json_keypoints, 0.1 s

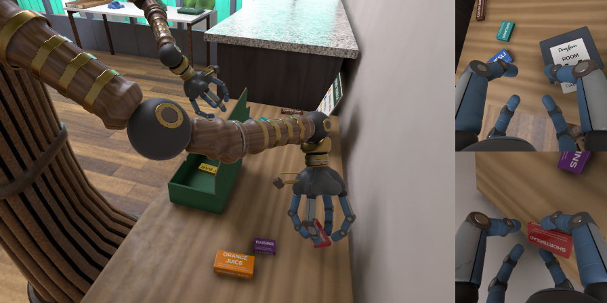R 822 -321 881, 7 -60 -80, 63 64 -43, 57, tips 0 -37 176, 39 -4 177, -4 39 177, -33 0 175. L 561 286 932, 64 6 -77, 42 -87 27, 69, tips 0 44 179, 44 0 179, 0 -45 179, -45 0 179. Base. Camera 538 -733 1465, 6 80 -60, 100 -4 3
{"right": {"points": [814.1, -248.7, 976.8, 797.8, -345.5, 897.6, 846.8, -295.7, 864.5], "thumb": [0.0, -37.4, 176.0], "index": [39.3, -3.6, 177.2], "middle": [-3.6, 39.4, 177.0], "ring": [-33.2, 0.0, 174.9]}, "left": {"points": [484.1, 279.0, 1024.3, 579.1, 247.8, 944.3, 542.0, 325.2, 919.9], "thumb": [0.0, 44.1, 179.1], "index": [44.3, 0.0, 178.6], "middle": [-0.2, -44.8, 178.9], "ring": [-44.9, -0.4, 178.9]}, "base": [0.0, 0.0, 0.000]}

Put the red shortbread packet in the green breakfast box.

{"right": {"points": [775.3, -264.9, 980.2, 767.9, -355.7, 896.1, 804.7, -312.7, 869.7], "thumb": [0.0, -37.5, 176.5], "index": [32.5, 0.4, 175.1], "middle": [0.4, 33.1, 175.0], "ring": [-32.9, 0.0, 175.6]}, "left": {"points": [484.0, 278.8, 1024.4, 578.9, 247.6, 944.4, 541.8, 325.2, 920.0], "thumb": [0.0, 43.7, 178.5], "index": [43.9, 0.0, 178.7], "middle": [-0.5, -45.3, 178.7], "ring": [-45.4, -0.5, 178.7]}}
